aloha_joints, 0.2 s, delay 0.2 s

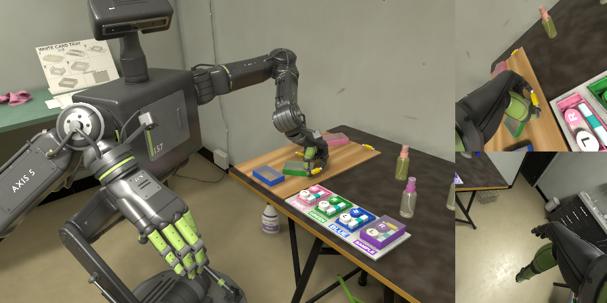R joints 47 75 -12 130 78 -98 43, 380 -328 249, 0 0 -100, 100 0 0, 96, tips 15 -12 123, 21 106 124, 4 106 125, -13 107 122, -28 104 102. L joints 98 64 -117 130 53 -99 135, 380 336 50, 1 0 -100, -41 -91 0, 27, tips 15 -17 124, 15 -75 125, 6 -44 67, -10 -41 60, -21 -40 54. Torso joints 300. Base. Camera 709 -628 620, -51 74 -44, 84 53 -8
[1.711, 1.115, -2.043, 2.274, 0.919, -1.721, 2.356, 0.28, 0.015, -0.017, 0.124, 0.015, -0.075, 0.125, 0.006, -0.044, 0.067, -0.010, -0.041, 0.060, -0.021, -0.040, 0.054, 0.820, 1.310, -0.213, 2.277, 1.354, -1.713, 0.743, 1.00, 0.015, -0.012, 0.123, 0.021, 0.106, 0.124, 0.004, 0.106, 0.125, -0.013, 0.107, 0.122, -0.028, 0.104, 0.102, 0.300, 0.000, 0.000, 0.000]

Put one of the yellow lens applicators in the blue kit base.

[1.790, 1.091, -2.038, 2.242, 0.877, -1.555, 2.022, 0.13, 0.015, -0.024, 0.123, 0.016, -0.069, 0.124, 0.006, -0.044, 0.067, -0.010, -0.040, 0.060, -0.021, -0.040, 0.055, 0.818, 1.310, -0.213, 2.278, 1.354, -1.711, 0.743, 1.00, 0.015, -0.012, 0.123, 0.021, 0.106, 0.124, 0.004, 0.106, 0.125, -0.013, 0.107, 0.122, -0.028, 0.104, 0.102, 0.300, 0.000, 0.000, 0.000]
